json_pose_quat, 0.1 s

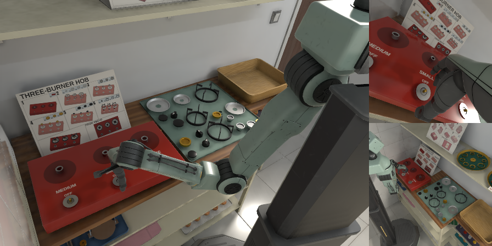R 241 501 114, 0 0 -100, 98 20 0, 82, tips 23 -1 148, 26 118 150, 6 81 141, -13 48 80. Base. Camera -385 467 909, 72 -23 -65, -22 -97 9
{"arm": {"position": [0.241, 0.501, 0.114], "rotation": [0.000, 0.631, 0.776, -0.001], "gripper": 0.082, "thumb": [0.023, -0.001, 0.148], "index": [0.026, 0.118, 0.150], "middle": [0.006, 0.081, 0.141], "ring": [-0.013, 0.048, 0.080]}, "base": [0.000, 0.000, 0.000]}

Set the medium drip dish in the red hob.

{"arm": {"gripper": 0.115, "thumb": [0.021, -0.012, 0.148], "index": [0.030, 0.123, 0.150], "middle": [0.008, 0.124, 0.150], "ring": [-0.013, 0.048, 0.079]}}
